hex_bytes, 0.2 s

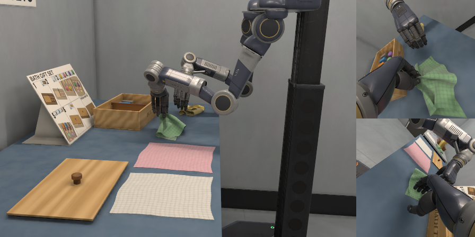R 39 387 1696, -10 99 -8, -8 -9 -99, 50, tips 15 14 125, 21 80 125, 4 79 125, -12 79 121, -28 82 109. L -52 395 1561, 5 100 4, -9 5 -99, 0, tips 15 -40 124, 22 -51 126, 4 -52 125, -12 -47 122, -28 -49 109. Base. Camera 475, 0 26 97, 100 -2 0

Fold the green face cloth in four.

8008008008008008007AC80080080080080080080080080080080080080080080080B8007DA800800800FFF800800800800800800800800800800800800800800800800800800
